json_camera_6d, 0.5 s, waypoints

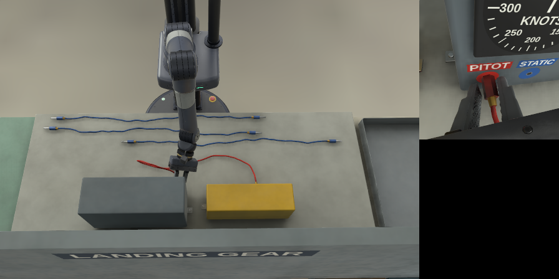R -129 192 1570, -21 96 20, -93 -13 -33, 23. Base. Camera 1547, 1 -43 -90
{"arm": {"position": [-0.129, 0.192, 1.570], "rotation": [0.290, 0.253, -0.923, -0.934, -0.134, -0.331], "gripper": 0.023}, "base": [0.000, 0.000, 0.000]}

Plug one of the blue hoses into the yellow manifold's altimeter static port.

{"arm": {"position": [-0.128, 0.187, 1.568], "rotation": [0.285, 0.259, -0.923, -0.935, -0.139, -0.328], "gripper": 0.036}, "base": [0.000, 0.000, 0.000]}
